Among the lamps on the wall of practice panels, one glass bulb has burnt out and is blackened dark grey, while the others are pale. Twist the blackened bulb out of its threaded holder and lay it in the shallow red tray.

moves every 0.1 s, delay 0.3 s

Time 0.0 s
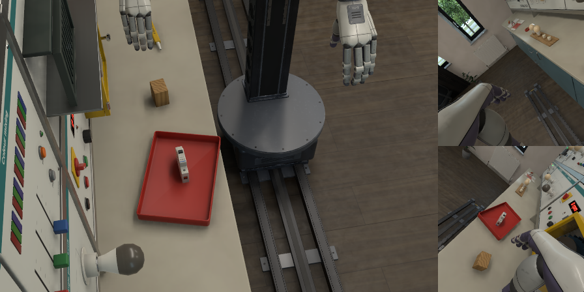C554 R453745525500600500517500401096t515488623i521606624m504606625r487607622l472604602e445641609 L569718469500600500483500599096t515512623i521394624m504394625r487393622l472396602e631697536

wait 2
Li501500500r500511501l500502501
Li502500500m501500500r500542494l502524507
Lm502500500r502564467l506554496
Li502500500r503552448l507562468
Lr502523454l504539454
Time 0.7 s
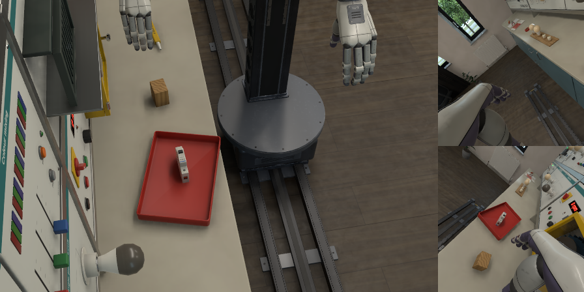C554 R453745525500600500517500401096t515488623i521606624m504606625r487607622l472604602e445641609 L569718469500600500483500599096t515512623i521394624m504394625r487395622l472396603e631697536

Lr501504475l502512462
hold
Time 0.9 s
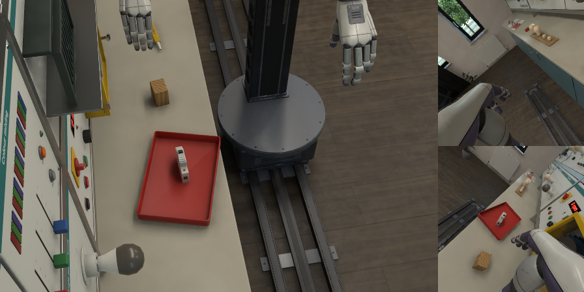C554 R453745525500600500517500401096t515488623i521606624m504606625r487607622l472604602e445641609 L569718469500600500483500599096t515512623i523395624m505394625r488436614l474422609e631697536

Lt500499500i500501500m500501500r500500497
R502500500501499500500 L502501498498501501500t500495501i500505501m500505500l500500498
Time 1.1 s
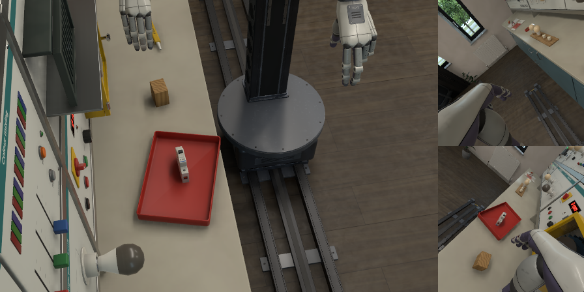C554 R453745525500600500517500401096t515488623i521606624m504606625r487607622l472604602e445641609 L569718469500600500483500599096t515512623i524395624m506394625r490460575l478462577e631697536

R505499501502497500500 L505503495496504502500
R512499503504494500500 L513507489490508503500t500496501m501500500
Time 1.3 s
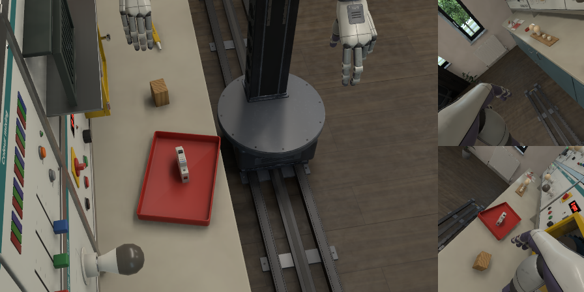C554 R453745525500600500517500401096t515488623i521606624m504606625r487607622l472604602e445641609 L569718469500600500483500599096t515512623i524395624m506394625r490460568l479461562e631697536

R520498504506491500500 L521511483484514504500m500502500
R528497506508487500500 L530516478476519504500m500502500
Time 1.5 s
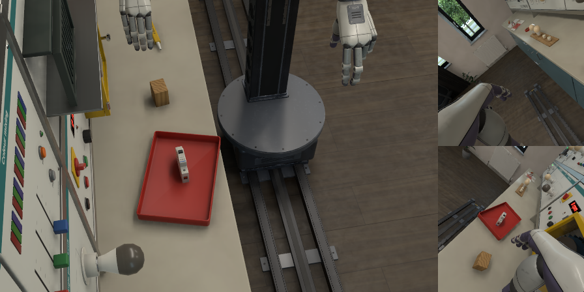C554 R454745525500600500517500402096t515488623i521606624m504606625r487607622l472604602e445641609 L569718469500600499483501599096t515511623i524397625m506395625r490460567l479461561e631697536

R533496509511484500500 L538520474469523501500
R536496511512482501500 L542522473464524497500
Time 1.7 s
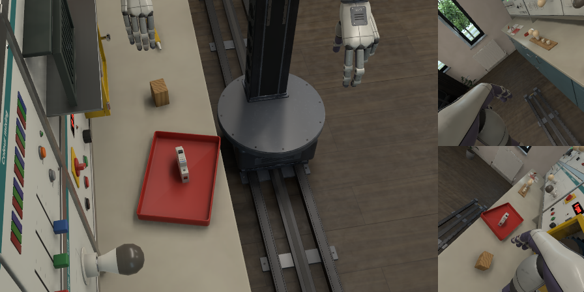C554 R455745526500600502521502402096t515488623i521606624m504606625r487607622l472604602e445641609 L570719467498600494488506599094t515508624i524399625m506398625r490460566l478461560e635700537

R535496512513482502500e502497485 L542522475462524493500e553539538
R532497513512483502500e503497484 L541522479461524489500
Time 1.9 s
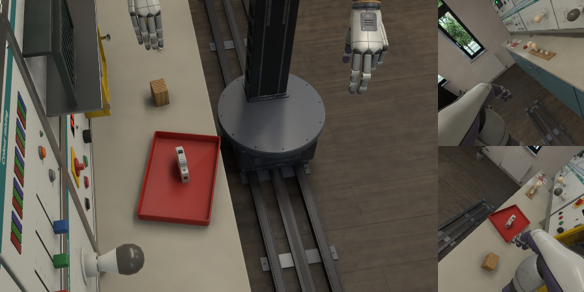C554 R460744527500600507528507404096t515488623i521606624m504606625r487607622l472604602e446640607 L576721462494598480500520598092t515507624i524399625m506399625r490460566l478461560e645706540

R529497513512484502500e504496483 L541523482461523485500
R528496514512484503500e508494482 L540524485461523483500
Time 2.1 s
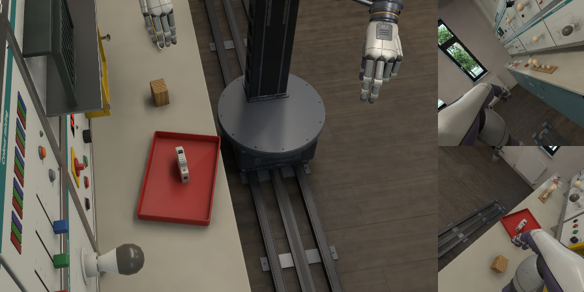C554 R467743530498599515540515409096t515488623i521606624m504606625r487607622l472604602e446640605 L584725456490591459515542589092t515507624i524399625m506400625r490460566l478461560e657714547

R528495514511484504500e509493481 L540524487462523482500
R525496514510485505500e507496483 L538526489465522482500
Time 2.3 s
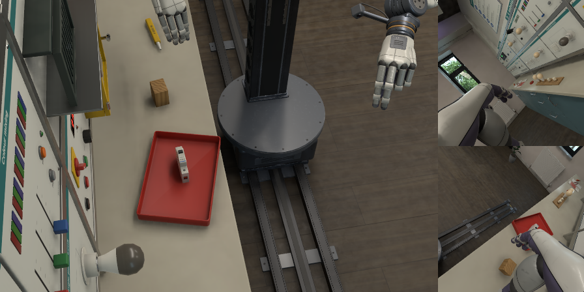C554 R474743532493597523550523416096t515488623i521606624m504606625r487607622l472604602e447639602 L592729451488578439532561572092t515507624i524399625m506400625r490460566l478461560e665721554

R521496513509487505500e501500485 L535524492470519484500
R515497510507490503500e496504489 L526519495477515488500
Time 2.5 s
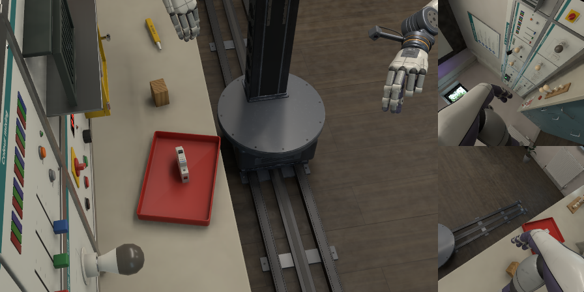C554 R479742536489595530558531424096t515488623i521606624m504606625r487607622l472604602e448638598 L599732447485561422549573548092t515507624i524399625m506400625r490460566l478461560e670728560

R509498507505493502500e495505492 L516512498484511492500
R504499504e496505496 L508506499491506495500
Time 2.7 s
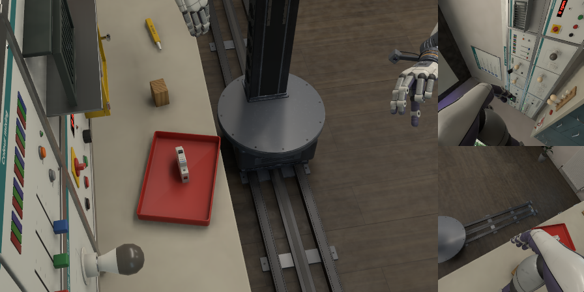C554 R484741539482592534564538433096t515488623i521606624m504606625r487607622l472604602e450636595 L607736445479543412564574521092t515507624i524399625m506400625r490459566l478461560e670735564

R502500502
R501500500500500500500 L501499500
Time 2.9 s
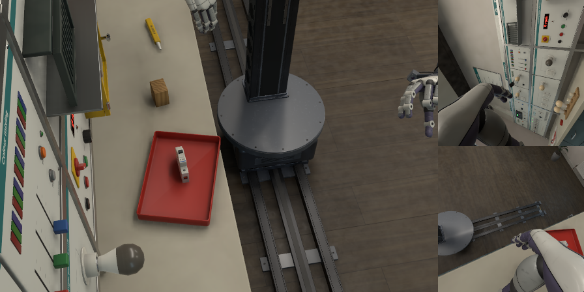C554 R487740541476590538568543440096t515488623i521606624m504606625r487607622l472604602e450637592 L613740443473530409572570502092t515507624i524399625m506400625r490460566l478461560e668739564

hold
hold
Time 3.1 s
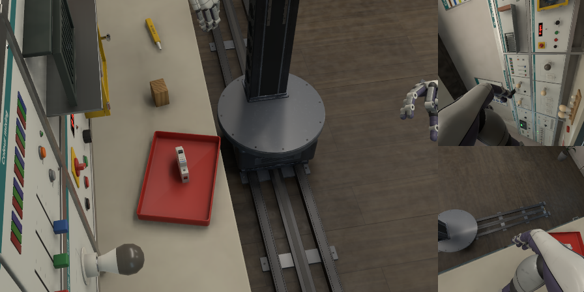C554 R488740542474588539569545443096t515488623i521606624m504606625r487607622l472604602e449638591 L614742443469525408574567493092t515507624i524399625m506400625r490460566l478461560e666740563

B501500499
B505500494
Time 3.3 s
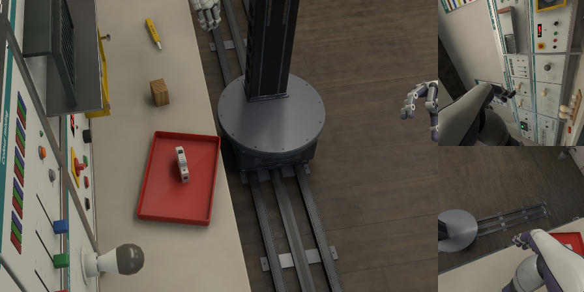C554 R488740542474588539569545444096t515488623i521606624m504606625r487607622l472604602e449638591 L614741443469524408575566492092t515507624i524399625m506400625r490460566l478461560e666740563

R500500500 B512500484
B522500472
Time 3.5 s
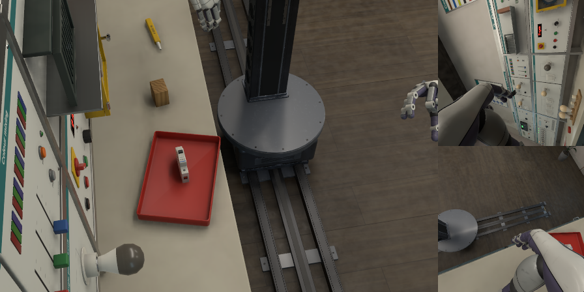C554 R488740542474588539569545444096t515488623i521606624m504606625r487607622l472604602e449638591 L614741443469524408575566493092t515507624i524399625m506400625r490460566l478461560e666740563

B531501461
B538502452
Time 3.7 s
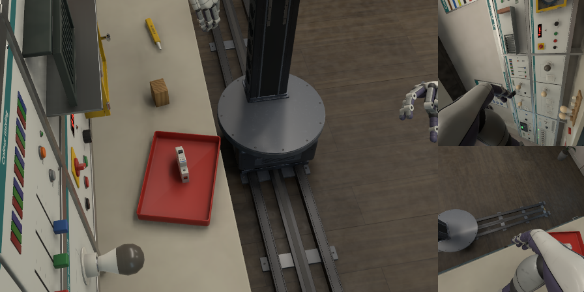C554 R488740542475589539568545443096t515488623i521606624m504606625r487607622l472604602e449638591 L613741442468524408574566492092t515507624i524399625m506400625r490460566l478461560e666740562

B545503443
B552506436
